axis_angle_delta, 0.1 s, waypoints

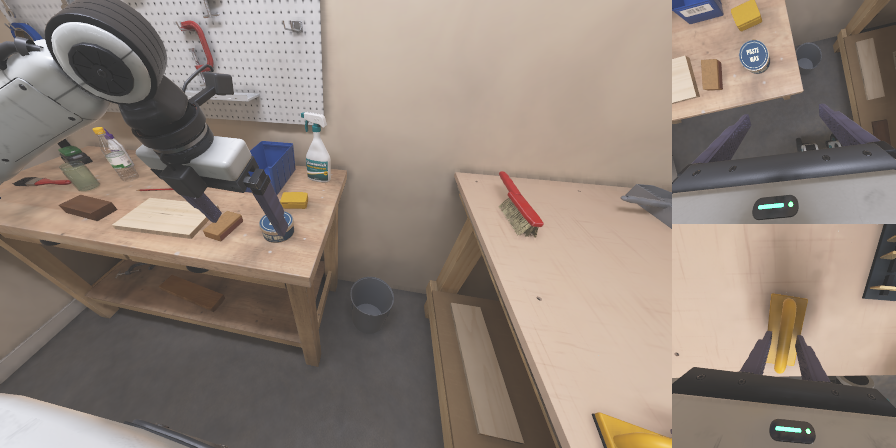R 287 -418 972, 0 0 -100, -100 9 0, 44. L 407 261 1119, 31 0 -95, 0 -100 0, 128. Base. Head 15 41. Camera 151 22 1379, 73 20 -65, 27 -96 0

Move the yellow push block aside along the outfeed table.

right position: 0.0 0.0 0.0; rotation: -0.50 -0.20 -0.84 0.6; gripper: 5.6
left position: -0.1 0.1 0.1; rotation: -0.36 0.34 0.87 0.5
base: 0.0 0.0 0.0
